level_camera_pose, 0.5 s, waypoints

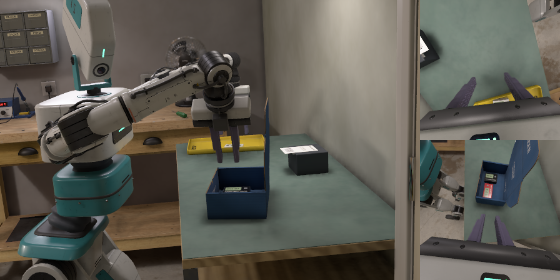R 21 338 1271, 7 86 50, 99 0 -14, 29. L 60 430 1980, 0 100 -1, -98 0 18, 83. Base. Camera 548, -2 23 97, 100 7 0
R505584568507586550599500486029 L515608745500600499402500518083 B500500500

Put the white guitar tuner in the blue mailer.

L516608790500600500402500520089
